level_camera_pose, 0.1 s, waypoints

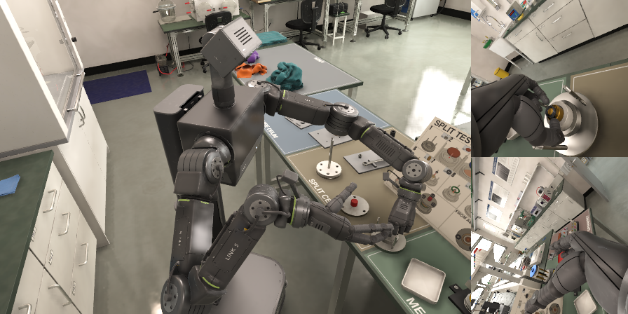R 216 443 404, 91 -5 40, 40 27 -88, 81, tips 13 -10 103, 18 89 104, 3 90 105, -11 90 102, -24 88 86. L 423 798 624, 1 100 0, 57 0 82, 16, tips 14 -19 91, 14 -58 92, 6 -37 60, -8 -34 52, -18 -34 47. Base. Camera 852, -5 60 80, 100 8 0
R554611351591495540540527412081t500500500i500500500m500500500r500500500l500500500 L606700406501600500557500582016t500500500i500500500m500500500r500500500l500500500 B500500500

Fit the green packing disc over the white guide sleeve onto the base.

L606699406500600500557500582015t500498499m499500503r500500503l501501504
